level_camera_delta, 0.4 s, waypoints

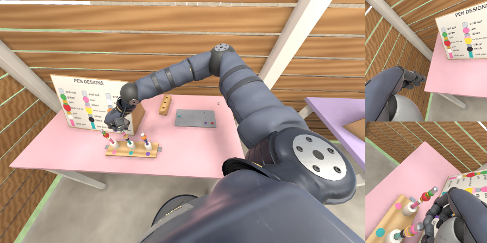R -275 458 309, -1 100 -1, -100 0 1, 0, tips 14 43 105, 19 50 107, 7 45 63, -10 42 56, -22 42 51. L -514 179 53, 0 100 0, 56 0 -83, 96, tips 15 12 123, 21 -106 124, 4 -106 125, -13 -107 122, -28 -104 102. Base. Head -34 52. Camera 621, 0 79 62, 100 0 0

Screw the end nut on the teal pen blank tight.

R504505494501488499503t503486500i501516501m500498508r500498507l501497506 L500500499 B500500500
